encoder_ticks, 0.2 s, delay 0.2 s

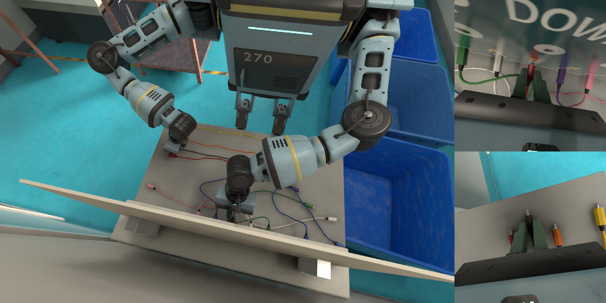R joints 85 56 -103 119 -123 98 -18, 347 -350 15, -2 -48 -88, -100 4 0, 12. L joints 98 0 -105 68 -118 66 -103, 587 -39 74, 46 0 -89, -1 -100 0, 13. Torso joints 491. Base. Camera 675 -15 765, -42 -12 -90, -21 98 -3
3015,2681,875,3408,646,3166,1844,12,3164,2052,854,2822,710,2797,880,13,491,0,0,2048

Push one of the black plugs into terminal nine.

3013,2680,874,3400,647,3161,1838,0,3157,2033,860,2756,721,2776,833,0,491,0,0,2048
